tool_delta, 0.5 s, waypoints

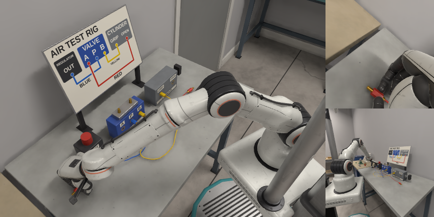R -319 958 466, 0 100 0, -87 0 50, 1, tips 25 48 154, 26 80 157, 9 62 102, -14 58 91, -30 56 82. Base. Camera 957, 0 74 68, 100 0 0

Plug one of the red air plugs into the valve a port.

R500500472500500500499t500506498i500494498m500500498r500500498l500500498 B500500500
